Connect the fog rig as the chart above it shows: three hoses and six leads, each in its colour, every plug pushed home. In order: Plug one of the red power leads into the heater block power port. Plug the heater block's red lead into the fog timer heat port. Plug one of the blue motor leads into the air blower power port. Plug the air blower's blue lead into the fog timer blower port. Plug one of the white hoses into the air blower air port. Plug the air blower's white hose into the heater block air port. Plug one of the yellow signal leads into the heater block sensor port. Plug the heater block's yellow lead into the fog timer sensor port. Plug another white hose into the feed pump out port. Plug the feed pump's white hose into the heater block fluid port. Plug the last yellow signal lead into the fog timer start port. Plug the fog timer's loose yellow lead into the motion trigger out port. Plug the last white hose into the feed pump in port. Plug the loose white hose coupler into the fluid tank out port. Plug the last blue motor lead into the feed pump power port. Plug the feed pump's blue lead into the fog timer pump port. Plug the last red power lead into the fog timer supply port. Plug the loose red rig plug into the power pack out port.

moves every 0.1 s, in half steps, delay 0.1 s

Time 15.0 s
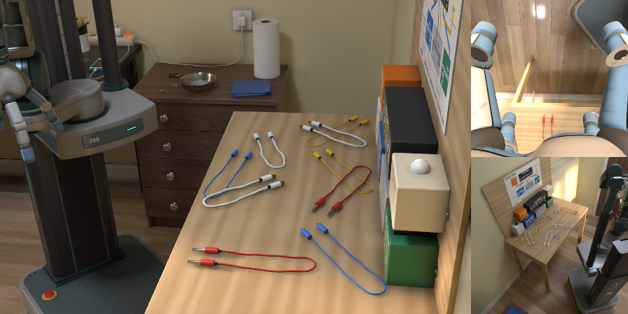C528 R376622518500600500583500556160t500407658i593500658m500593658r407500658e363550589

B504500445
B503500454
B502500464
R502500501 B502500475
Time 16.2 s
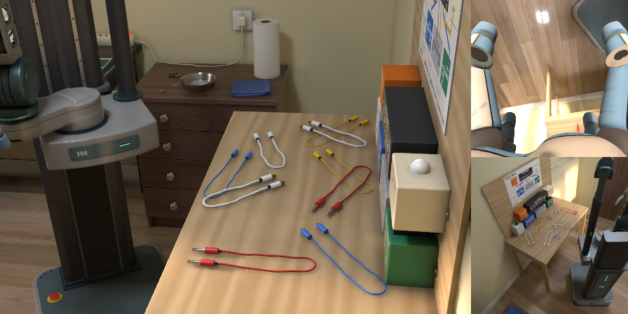C528 R356622503500600500593500537160t500407658i593500658m500593658r407500658e358550575

B547500499
B536500500
B520500500
B507500502
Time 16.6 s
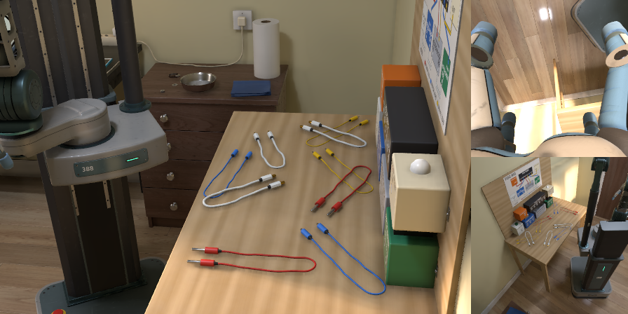C528 R364622484500600500593500537160t500407658i593500658m500593658r407500658e366550556

B502500509
B503500519
R503502497 B506500531
B509500540
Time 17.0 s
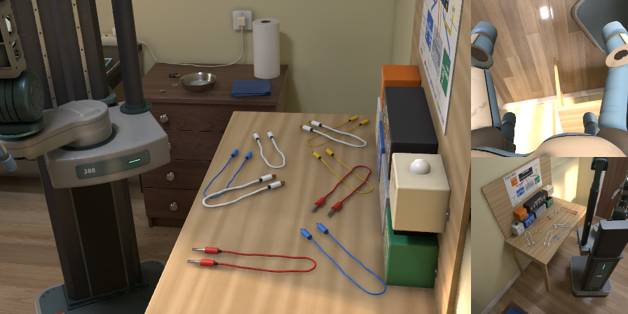C528 R367622482500600500592500539160t500407658i593500658m500593658r407500658e368550554

R502500501 B510500548
B512500555
R502500501 B514501562
B515501568
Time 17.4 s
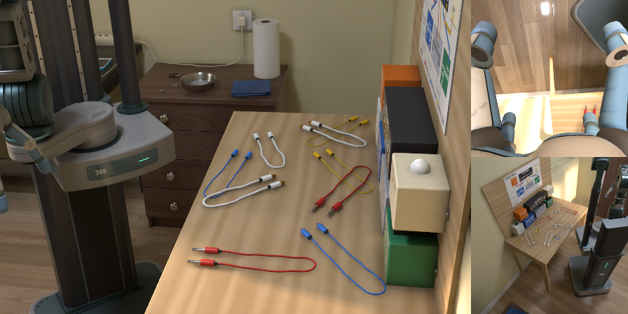C528 R387622476500600500586500551160t500407658i593500658m500593658r407500658e377550547

B516501572
B517501575
R502500501 B518501578
B518501579
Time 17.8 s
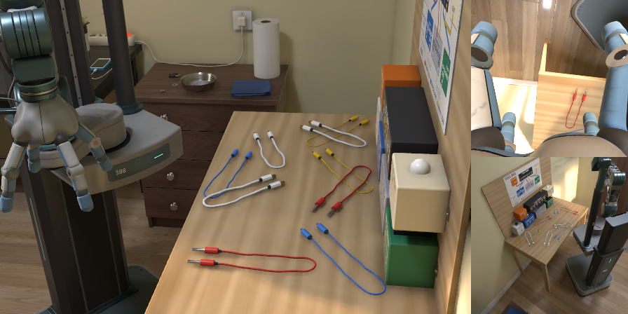C528 R419622472500600500572500569160t500407658i593500658m500593658r407500658e394550540

B517501579
B517501577
B517501573
B516501569
